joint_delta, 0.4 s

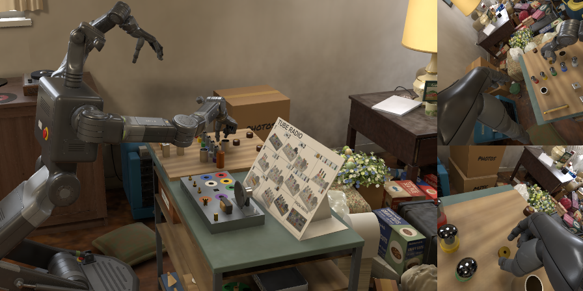R joints 89 6 -75 50 66 -54 26, 705 39 57, -7 18 -98, 93 36 0, 21, tips 15 22 125, 15 72 126, 6 43 74, -10 41 66, -22 39 60. L joints 139 49 -77 111 95 -103 62, 434 194 404, 0 0 -100, -100 0 0, 96, tips 15 12 123, 21 -106 124, 4 -106 125, -13 -107 122, -28 -104 102. Torso joints 161. Base. Camera -414 -1997 1006, 44 81 -39, 88 -47 1

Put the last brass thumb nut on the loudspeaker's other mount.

R499504500504499500501501t500499500i500500500m500500500r500500499l500500499 B500500500
